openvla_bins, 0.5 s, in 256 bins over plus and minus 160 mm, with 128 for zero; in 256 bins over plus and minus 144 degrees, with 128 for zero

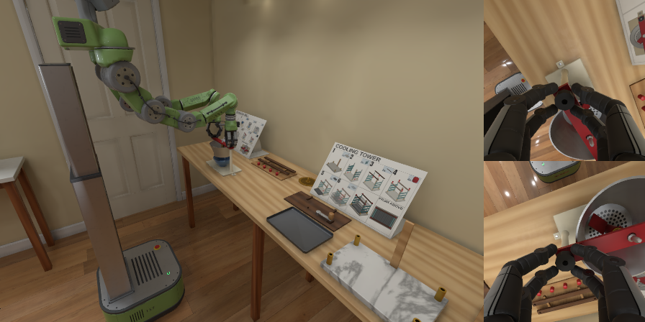R -66 -100 1384, -1 92 40, -28 -38 88, 18, tips 19 -17 147, 18 17 146, -18 17 147, -18 -17 147. L -182 -173 1545, -1 91 41, 100 -2 6, 18, tips 19 17 147, 18 -17 147, -18 -17 147, -18 17 147. Base. Camera 668, 1 -91 -41

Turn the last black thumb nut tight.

128 128 128 128 76 105 37 128 128 128 128 128 128 128 128 128 128 128 128 128 128 128 128 76 105 36 128 128 128 128 128 128 128 128 128 128 128 128 128 128 128
